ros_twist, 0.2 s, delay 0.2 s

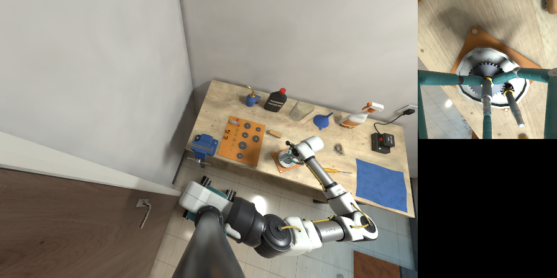R 504 -321 31, 0 0 -100, 71 -70 0, 17, tips 0 -14 166, 13 8 167, -14 8 167. Base. Camera 25 16 1097, 32 17 -93, 46 -89 -1

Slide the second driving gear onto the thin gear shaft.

twist: {linear: {x: 0.000, y: 0.001, z: 0.171}, angular: {x: 0.00, y: 0.00, z: 0.00}}
gripper: {position: 0.028}
thumb: {thumb_x: 0.000, thumb_y: -0.022, thumb_z: 0.000}
index: {index_x: 0.014, index_y: 0.010, index_z: 0.000}
middle: {middle_x: -0.013, middle_y: 0.008, middle_z: 0.000}
cmd_vel: {linear: {x: 0.000, y: 0.000}, angular: {z: 0.00}}
